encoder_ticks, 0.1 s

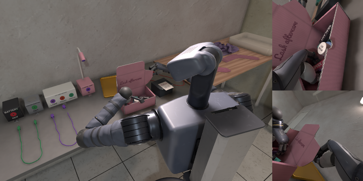R joints 53 27 -41 72 128 -48 -73, 654 -36 947, 26 78 -57, 18 54 82, 0, tips 15 41 124, 24 50 125, 6 50 125, -10 41 60, -22 40 55. L joints 41 41 -46 120 28 -80 19, 538 170 819, 23 24 -94, -85 52 -8, 37, tips 13 -21 124, 24 -73 125, 6 -73 126, -10 -40 66, -21 -39 60. Torso joints 580. Base. Camera -374 340 1588, 78 -21 -58, -28 -96 -2
2649,2354,1587,2864,3506,1507,1217,0,15,41,124,24,50,125,6,50,125,-10,41,60,-22,40,55,2513,2520,1521,3415,2372,1137,2264,37,13,-21,124,24,-73,125,6,-73,126,-10,-40,66,-21,-39,60,580,0,0,2048

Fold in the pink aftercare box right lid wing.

2630,2388,1572,2926,3513,1544,1237,0,15,44,124,24,48,125,6,48,124,-10,41,60,-21,40,54,2499,2521,1516,3402,2364,1161,2265,37,23,-21,124,24,-73,125,6,-73,126,-10,-40,66,-21,-39,60,579,0,0,2048
